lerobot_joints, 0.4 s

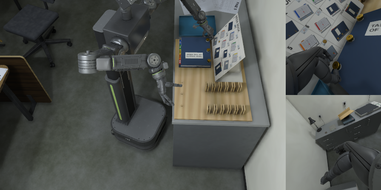R joints -3 127 15 128 -104 66 -1, 495 -343 517, 83 20 -53, -4 -91 -41, 81, tips 13 -10 103, 18 89 104, 3 90 105, -11 90 102, -24 88 86. L joints 60 81 -112 78 -12 9 98, 406 533 61, -1 0 -100, -99 15 1, 18, tips 14 -18 90, 14 -61 91, 5 -37 62, -9 -34 56, -18 -33 50. Torso joints 888. Base. Camera 765 -1049 1624, -31 48 -82, 89 44 -8
{"right_j1.pos": -3.5, "right_j2.pos": 127.2, "right_j3.pos": 15.4, "right_j4.pos": 127.9, "right_j5.pos": -104.1, "right_j6.pos": 66.3, "right_j7.pos": -0.6, "right_grip.pos": 100, "right_thumb_x.pos": 12.5, "right_thumb_y.pos": -10.4, "right_thumb_z.pos": 103.3, "right_index_x.pos": 17.8, "right_index_y.pos": 89.0, "right_index_z.pos": 104.3, "right_middle_x.pos": 3.3, "right_middle_y.pos": 89.6, "right_middle_z.pos": 105.3, "right_ring_x.pos": -10.6, "right_ring_y.pos": 89.9, "right_ring_z.pos": 102.2, "right_little_x.pos": -23.6, "right_little_y.pos": 87.9, "right_little_z.pos": 85.7, "left_j1.pos": 60.4, "left_j2.pos": 81.1, "left_j3.pos": -111.9, "left_j4.pos": 77.7, "left_j5.pos": -11.9, "left_j6.pos": 9.3, "left_j7.pos": 98.5, "left_grip.pos": 22, "left_thumb_x.pos": 14.0, "left_thumb_y.pos": -18.2, "left_thumb_z.pos": 90.2, "left_index_x.pos": 13.9, "left_index_y.pos": -60.7, "left_index_z.pos": 91.4, "left_middle_x.pos": 5.5, "left_middle_y.pos": -36.8, "left_middle_z.pos": 62.0, "left_ring_x.pos": -8.6, "left_ring_y.pos": -33.6, "left_ring_z.pos": 55.7, "left_little_x.pos": -17.6, "left_little_y.pos": -33.0, "left_little_z.pos": 49.9, "t1.pos": 887.8, "forward.pos": 0.0, "left.pos": 0.0, "turn_left.pos": 0.0}

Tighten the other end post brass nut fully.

{"right_j1.pos": -3.5, "right_j2.pos": 127.3, "right_j3.pos": 15.4, "right_j4.pos": 127.8, "right_j5.pos": -104.0, "right_j6.pos": 66.3, "right_j7.pos": -0.6, "right_grip.pos": 100, "right_thumb_x.pos": 12.5, "right_thumb_y.pos": -10.3, "right_thumb_z.pos": 103.3, "right_index_x.pos": 17.8, "right_index_y.pos": 89.0, "right_index_z.pos": 104.3, "right_middle_x.pos": 3.3, "right_middle_y.pos": 89.6, "right_middle_z.pos": 105.3, "right_ring_x.pos": -10.6, "right_ring_y.pos": 89.9, "right_ring_z.pos": 102.2, "right_little_x.pos": -23.6, "right_little_y.pos": 87.8, "right_little_z.pos": 85.8, "left_j1.pos": 55.7, "left_j2.pos": 79.4, "left_j3.pos": -107.9, "left_j4.pos": 75.5, "left_j5.pos": -8.3, "left_j6.pos": 9.5, "left_j7.pos": 94.7, "left_grip.pos": 22, "left_thumb_x.pos": 14.0, "left_thumb_y.pos": -18.2, "left_thumb_z.pos": 90.2, "left_index_x.pos": 13.7, "left_index_y.pos": -59.9, "left_index_z.pos": 92.0, "left_middle_x.pos": 4.7, "left_middle_y.pos": -36.3, "left_middle_z.pos": 61.9, "left_ring_x.pos": -8.6, "left_ring_y.pos": -33.6, "left_ring_z.pos": 55.6, "left_little_x.pos": -17.3, "left_little_y.pos": -33.0, "left_little_z.pos": 50.1, "t1.pos": 887.8, "forward.pos": 0.0, "left.pos": 0.1, "turn_left.pos": 0.0}
